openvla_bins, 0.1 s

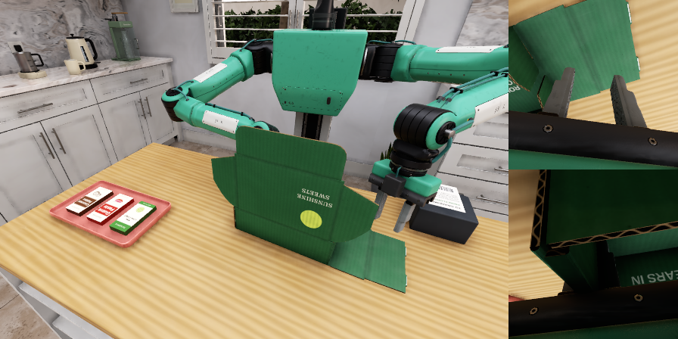R -22 111 663, -23 97 8, 88 24 -40, 9. L 292 109 521, -6 90 44, 54 40 -74, 40. Base. Camera 471, 0 -85 -53

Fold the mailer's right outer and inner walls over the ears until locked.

128 128 128 128 128 128 16 137 142 126 129 107 119 0 128 128 128
